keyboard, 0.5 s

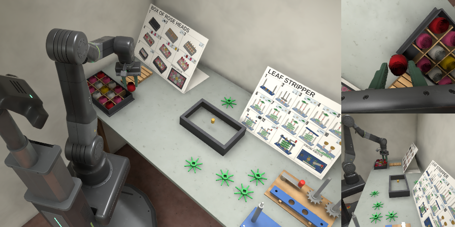R -192 1040 1049, 1 100 0, -100 1 -1, 41. Base. Camera 1151, 0 77 64, 100 0 0

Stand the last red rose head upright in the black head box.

> a32 f6 w1 x6
